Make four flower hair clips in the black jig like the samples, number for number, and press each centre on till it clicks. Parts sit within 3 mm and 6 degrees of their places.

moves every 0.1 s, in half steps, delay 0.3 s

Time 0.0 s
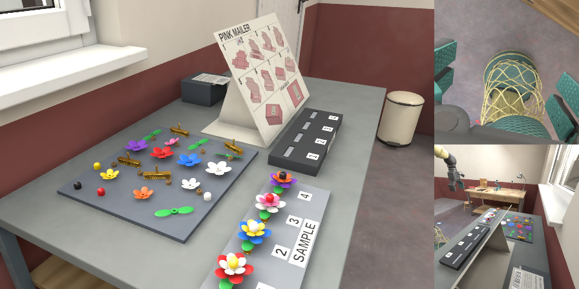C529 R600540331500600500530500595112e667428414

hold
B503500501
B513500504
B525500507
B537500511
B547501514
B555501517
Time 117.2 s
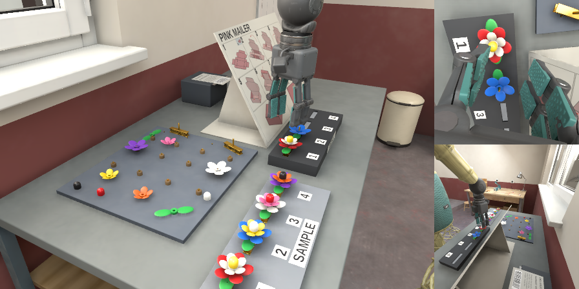C529 R540575423500600501433500574051e610429465

R404502463498462502500e428550506
R402502467500462502500e430552506
R399500472500462502500
R399500476500464500500
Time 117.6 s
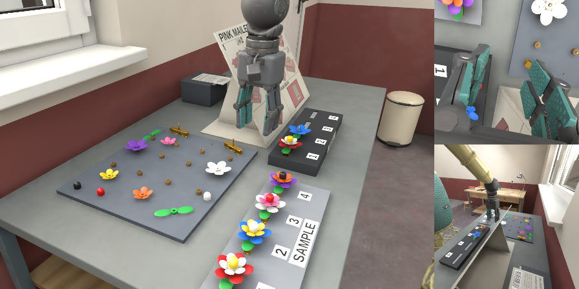C529 R521575411500600500415500553051e595437463

R399500478500464502500
R399502476500464502500
R399500476500474502500
R399500478500484502500e441552475
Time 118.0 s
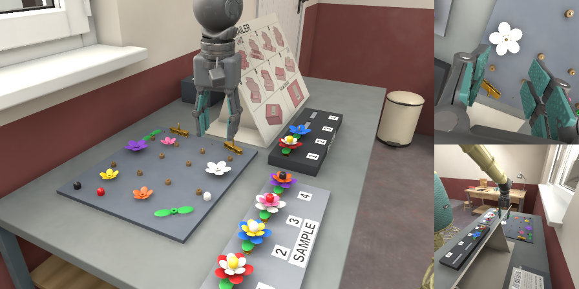C529 R500575405501600500404501528051e580448463

R395500476500492502500
R393502476
R393508476
R397516476
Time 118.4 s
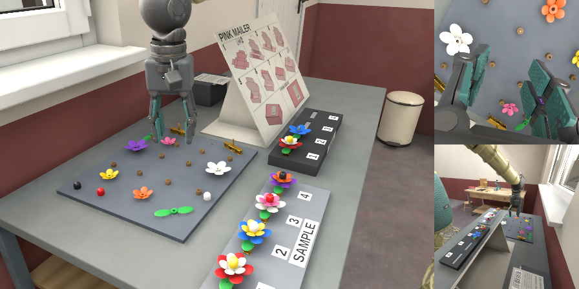C529 R478575400501600500400501508051e566460458

R413532481
R433544484e454564467
R461546490e471548484
R484538497e484526493
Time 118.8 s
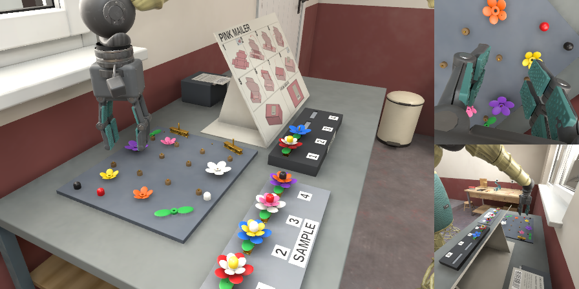C529 R455576394501600500400501507051e553472447

R496520500e496508498
hold
hold
hold
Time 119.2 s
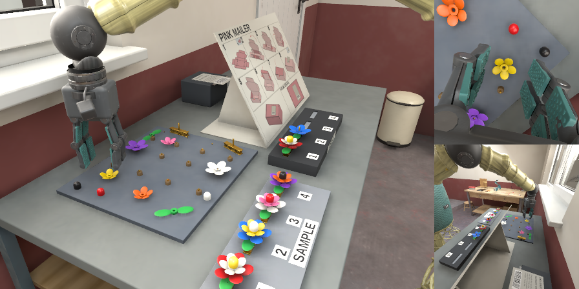C529 R446585392501600500400501507051e546483442

R500508500500500500494
R500516498
R500530498
R500536498
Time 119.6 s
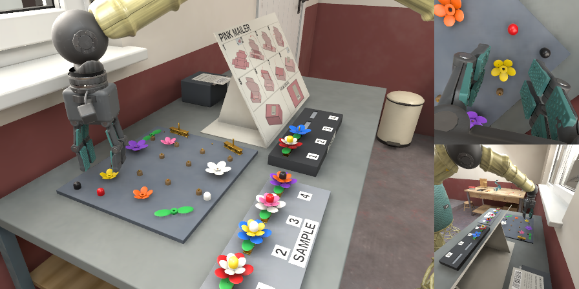C529 R446586392500600500400500507051e546483442

R502536500
R500526500
R500514500
hold
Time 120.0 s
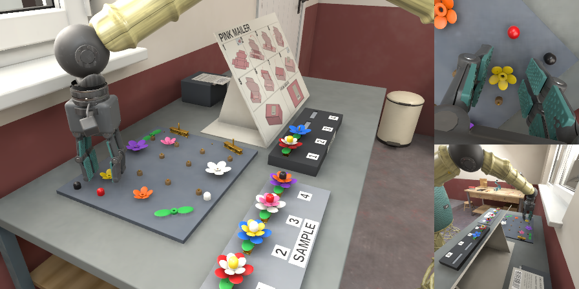C529 R446593392500600500400500507045e544486441

hold
R500500500500500500488
hold
hold
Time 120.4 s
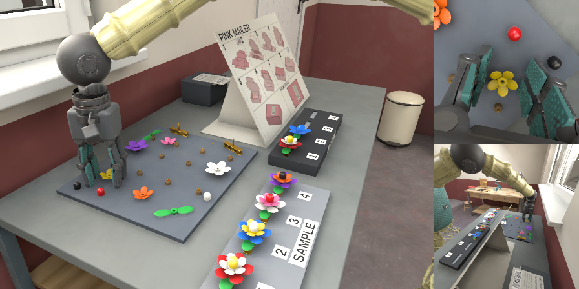C529 R446595392500600500400500507045e543487441

hold
hold
hold
R500486498
R500466498
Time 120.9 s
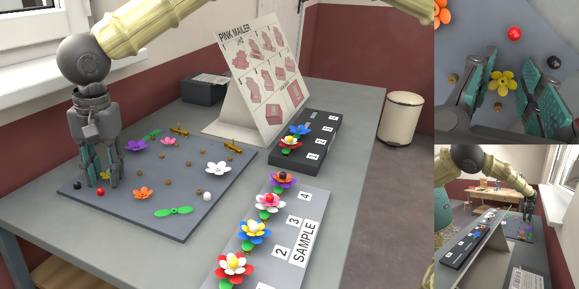C529 R445595392500600500400500507034e543487441

R500440500
R504424500
R514428505e523462515
R530444510
R559462519500502500500
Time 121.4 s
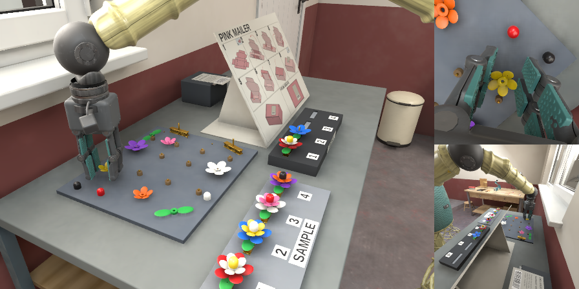C529 R445588392500600500400500507034e545484441

R587474527
R602486532500502500500
R606496534500504498500e563446560
R608500534
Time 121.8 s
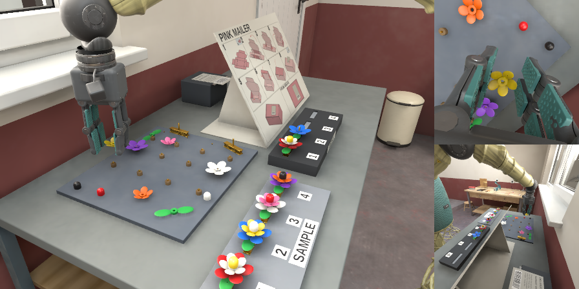C529 R452576394500600500400500508034e552474446

R608500534500502498500
R608498534500502498500
R608500534500504498500
R608502534e567464550
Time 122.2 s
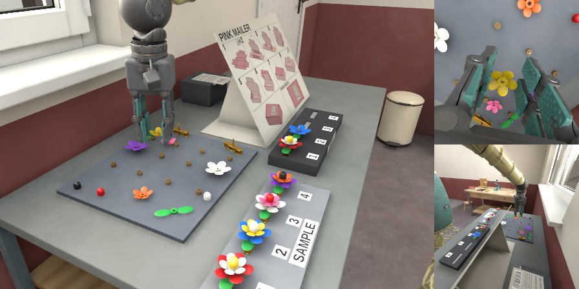C529 R474574401499600500400499510034e565461458

R608502534500502498500e569470550
R608500534500502498500
R608500534500504498500
R606498534
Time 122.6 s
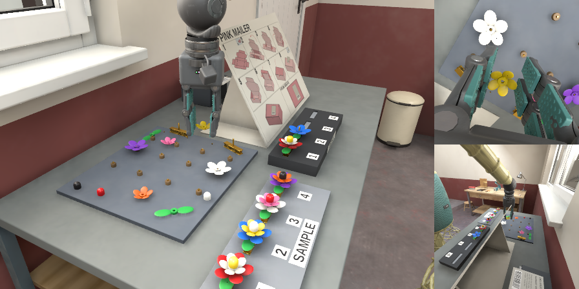C529 R497574409499600500401499512034e580451468

R606500534500502498500e576476540
R608502536500504498500e576480540
R606504534e576482536
R598512531500502498500e566486530
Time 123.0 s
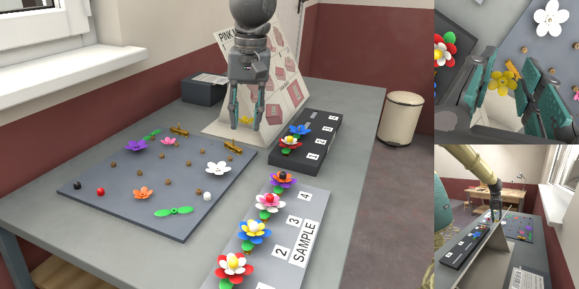C529 R520574417499600500401499514034e596444477

R587522527500502498500e553492523
R559528519e525498511
R532528510502502498500e502502500
R510518503e492502498
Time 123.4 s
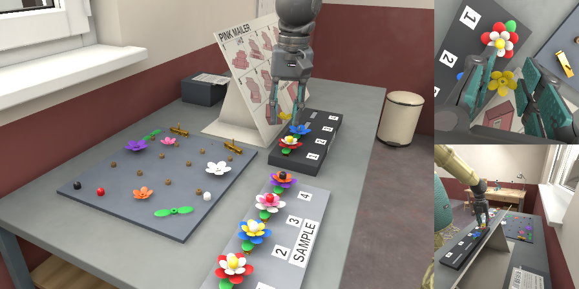C529 R542575424499600499401499516034e612440485

R502506500e494500498
hold
hold
R500500504
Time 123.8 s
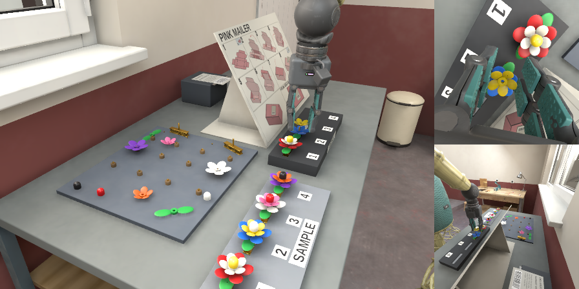C529 R551581427500600500401500517034e615440486

R501502510
R503504516
R505504518
R503504514
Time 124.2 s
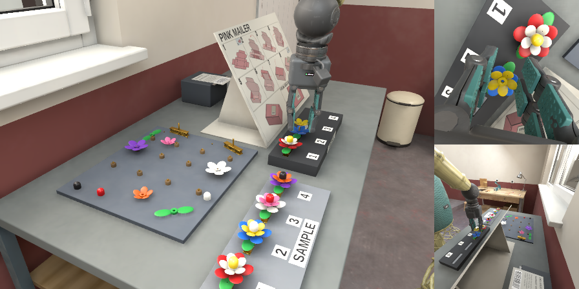C529 R551581427500600500401500517034e615440487

R501506510
R500506504
R500506500
R500506498
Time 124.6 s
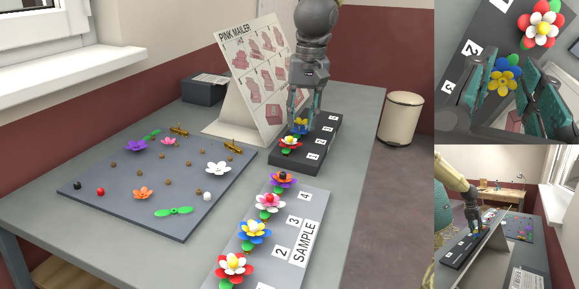C529 R552582431500600500401500517034e617441489

R500506498
R500506500
R500506500
R500506500
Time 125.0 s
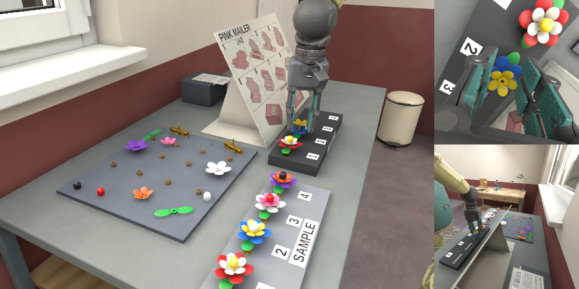C529 R552583432500600500401500517034e616441489

R500506500
R500504498
hold
R500500500
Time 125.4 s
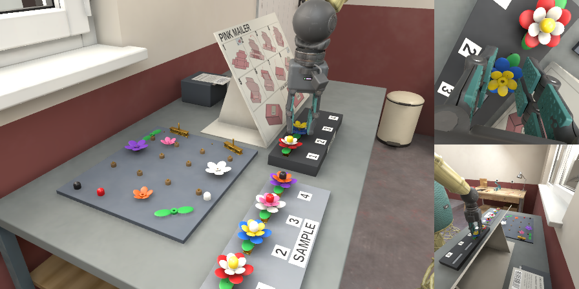C529 R552585432500600500401500517034e615441488

hold
R500500500500500500509
hold
hold
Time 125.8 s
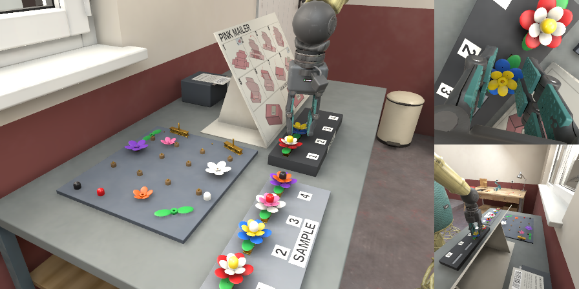C529 R552585432500600500401500517034e614441488

hold
R500496500
R500486498
R498472496500500500486
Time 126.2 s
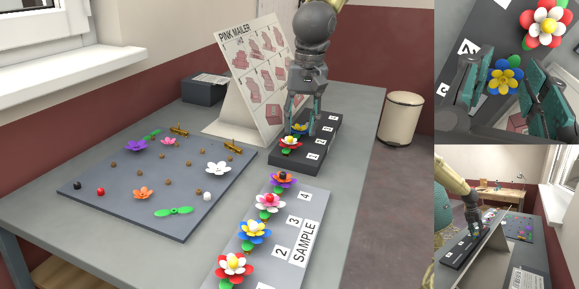C529 R552585432500600500401500517043e614441488

R489460487
R475458475500498500500e502498498
R457468454500492500500
R440480435500490500500
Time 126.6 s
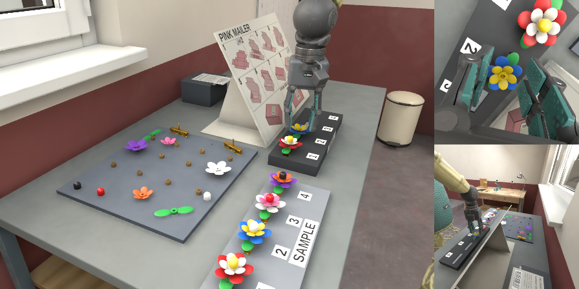C529 R551581431500600500401500517043e617441488

R430490424500488500500
R426496422498488500500
R426500422498488500500
R426500424498488500500e423518450
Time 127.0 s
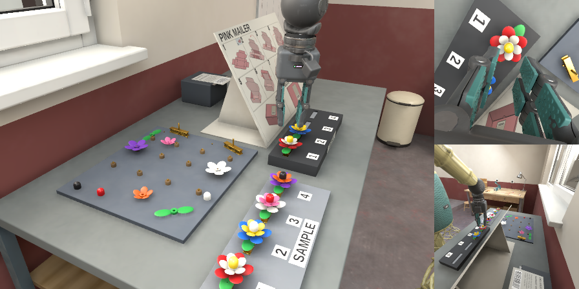C529 R541575420500600501401500512029e611440484

R426500422500488502500e427522452
R426500422500488502500e429522448
R426500422498488502500
R426502422498488502500
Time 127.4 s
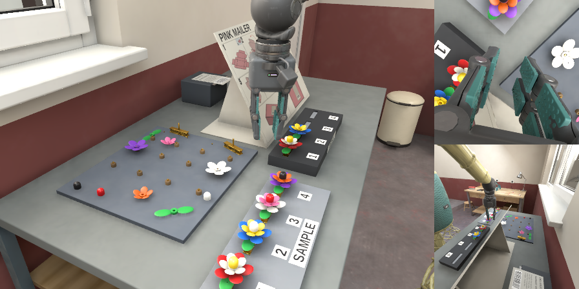C529 R525575403501600500400501503029e594442471

R428508424500488502500
R430518426500488500500
R441532439498488500500
R456546456498488502500e448544469
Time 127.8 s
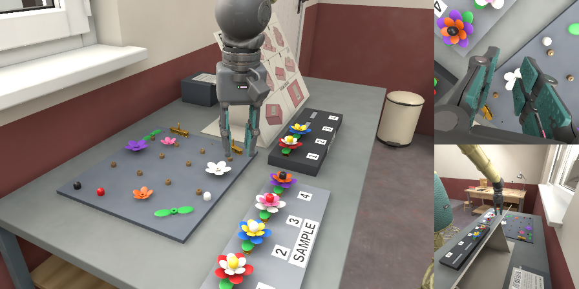C529 R510575386500600500400500494029e579447459

R475544477500490502500
R488534491500494502500
R498518498
hold
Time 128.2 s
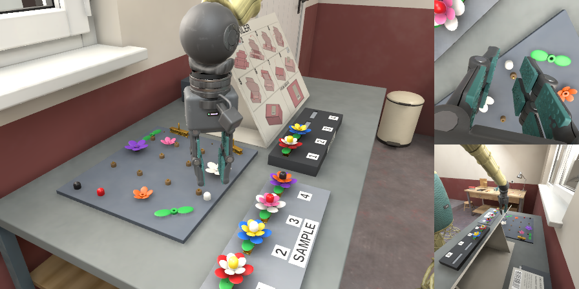C529 R499582374501600500401501485029e566455448

hold
R500500500
R500502500500500500494
R500508500
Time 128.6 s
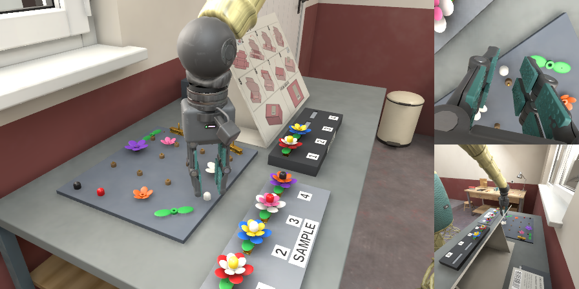C529 R498586374500600500401500483029e563458447

R500516500
R500526500
R500532500
R500532498
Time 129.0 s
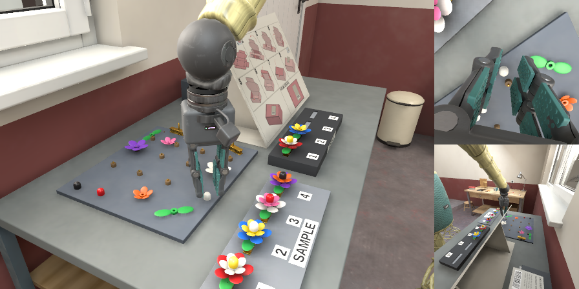C529 R498587374500600500401500483023e563458446

R500524500
R500514500
hold
hold
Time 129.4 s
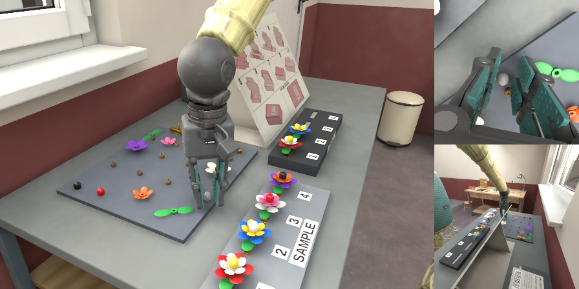C529 R498593374500600500401500483023e561461445

R502500500500500500477
hold
hold
hold
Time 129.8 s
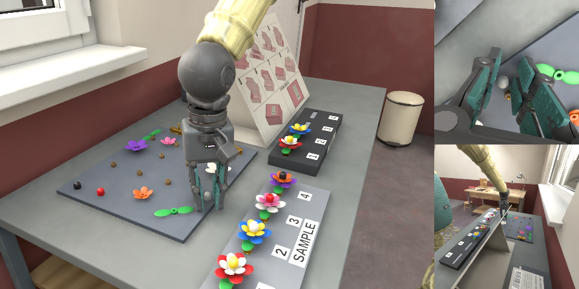C529 R498595374500600500401500483023e560461444

R500498498
hold
hold
R500500500
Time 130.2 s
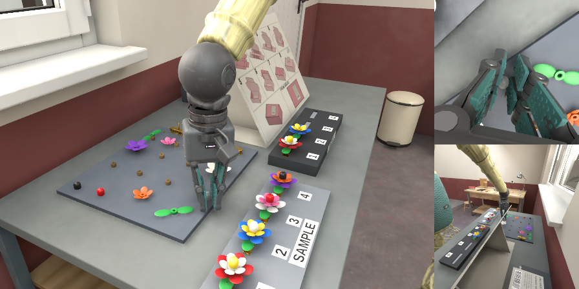C529 R498595374500600500401500483013e560461444

hold
R500498500
R500486500
R500470500
R500448500e519482517
R502432500
R506432506
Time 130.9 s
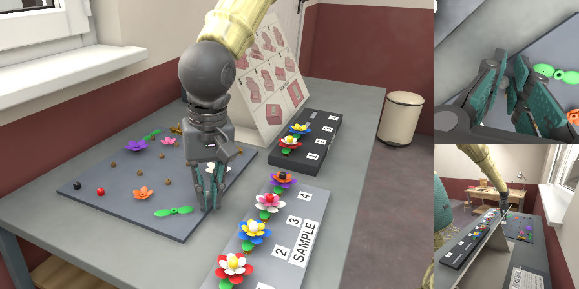C529 R498593374500600500401500483013e560461445

R515444513
R534458532
R553470551
R568482566e558474565
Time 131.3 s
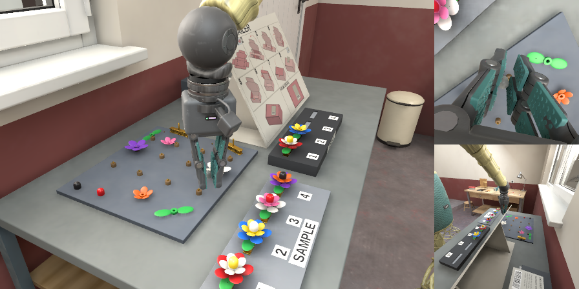C529 R498581374500600500401500483013e566455448

R574492570e560480569
R576498570
R576500570
R576500572
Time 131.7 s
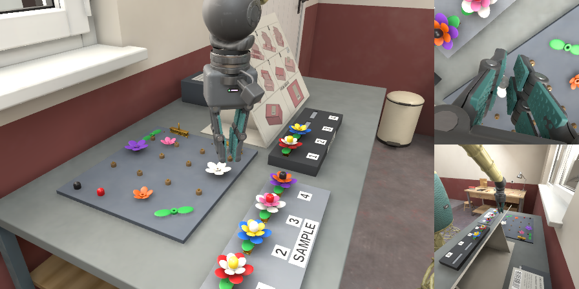C529 R509574384500600500401499483013e577449458

R574500572
R574500572e572494566
R576500572e574500568
R576502572
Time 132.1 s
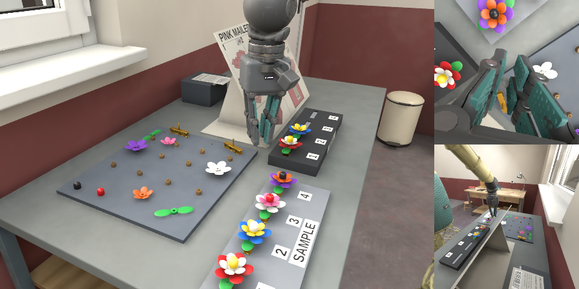C529 R525574400500600500401500483013e591445472

R574506570
R569514564
R557520555e556512545
R536526538e528514530
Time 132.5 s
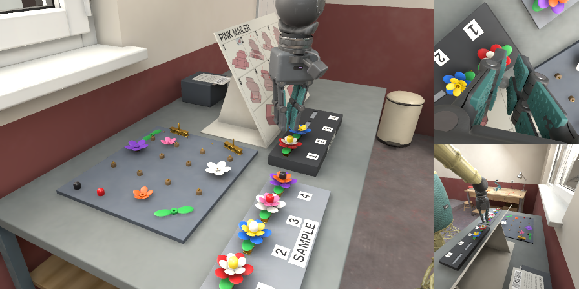C529 R541574416500600499401500483013e607444487

R519526519
R506516506
hold
hold
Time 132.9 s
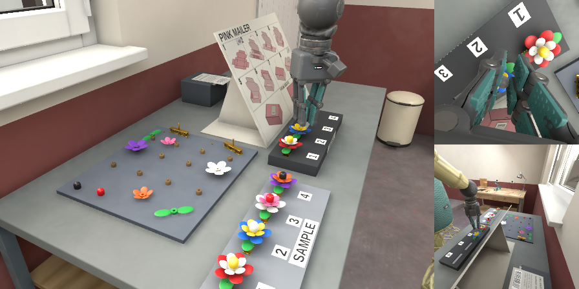C529 R553578427500600499401500483013e619447497

hold
R496502506
R495504514
R495506516
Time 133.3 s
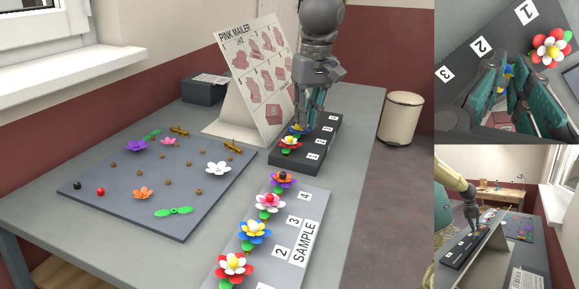C529 R554580428500600500401500483013e618447497

R497508512
R498508506
R500508500
R500508498
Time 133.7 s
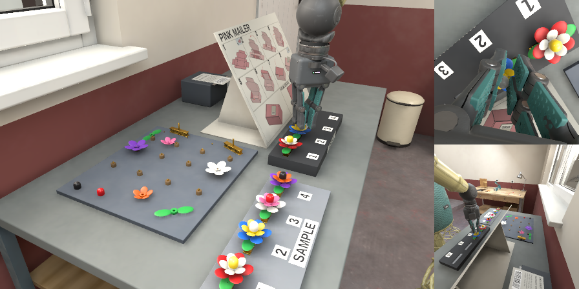C529 R553581431500600500401500483013e619448498

R500506500
R500506500
hold
R500502498
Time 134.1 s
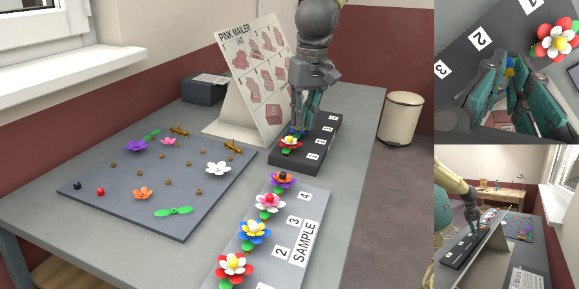C529 R553583432500600500401500483013e618449498

hold
hold
hold
R502504500
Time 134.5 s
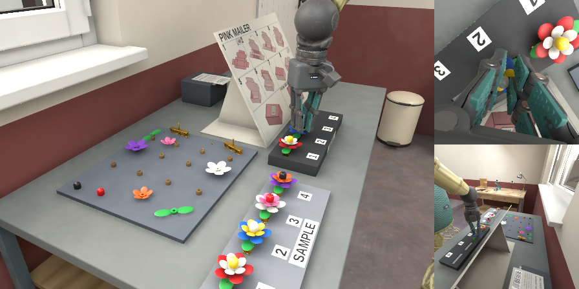C529 R553584432500600500401500483013e617449498

R502510498
R500514498
R500518498
R500522500
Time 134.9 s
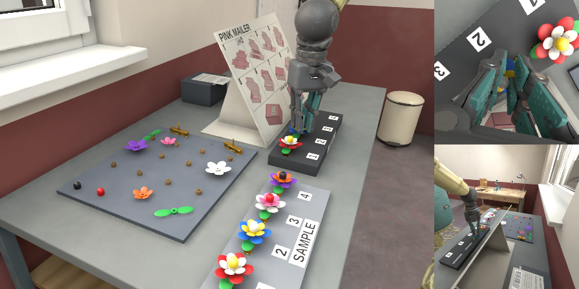C529 R553584432500600500401500483013e617449498

R500524500
hold
R500522500
R500514500
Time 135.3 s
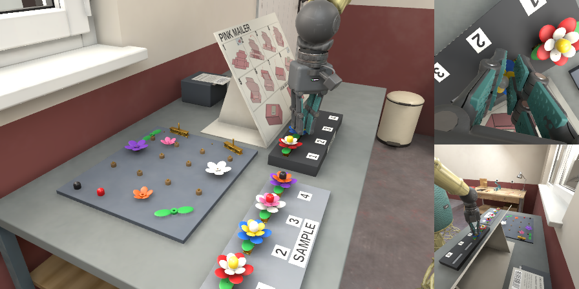C529 R553585431500600501401500483013e616448496

R500504500
R500498500
R500494500e507506512
hold
